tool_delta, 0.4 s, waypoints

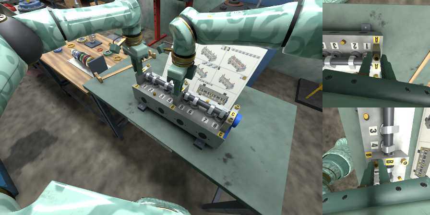R 63 346 352, -1 100 0, 48 1 88, 12. L -101 346 475, 0 100 0, -65 0 76, 22. Base. Head 12 52. Camera 532, 0 79 61, 100 0 0

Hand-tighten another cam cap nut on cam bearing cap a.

R500500500500501600488 L499500499500500401500 B500500500 E499500
